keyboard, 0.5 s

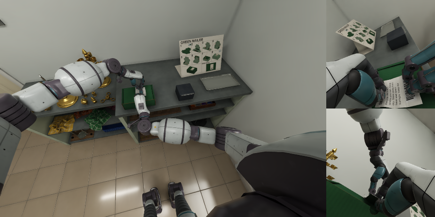R -164 593 507, -14 47 87, -8 -88 47, 0, tips 22 47 153, 30 64 155, 6 65 155. L -179 597 598, 5 100 2, -85 5 -52, 0, tips 20 -51 152, 30 -64 155, 6 -63 154. Base. Camera 694, 0 83 56, 100 0 0

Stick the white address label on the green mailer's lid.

L> d2 r16 s6 thumb 0 -1 -1
